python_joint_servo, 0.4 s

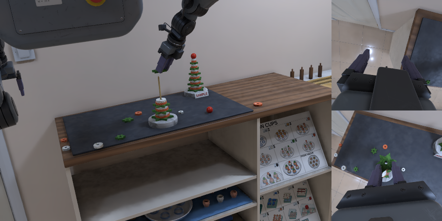R joints 44 96 -75 129 -27 -12 -98, 393 -362 232, 50 28 -82, 50 -87 0, 30. L joints 9 -5 4 111 -18 -103 13, 512 227 210, 29 0 -96, 0 -100 0, 94. Torso joints 682. Base. Camera -824 73 513, 89 -31 -34, -36 -93 -10
right.servo_j([0.774, 1.681, -1.304, 2.256, -0.472, -0.214, -1.719])
right.gripper.move(0.030)
left.servo_j([0.161, -0.083, 0.066, 1.939, -0.308, -1.806, 0.225])
left.gripper.move(0.094)
torso.move(0.682)
base.move(0.000, 0.000, 0.000)

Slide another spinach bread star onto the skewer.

right.servo_j([0.732, 1.761, -1.348, 2.383, -0.390, -0.273, -1.740])
right.gripper.move(0.026)
left.servo_j([0.161, -0.082, 0.064, 1.938, -0.308, -1.806, 0.227])
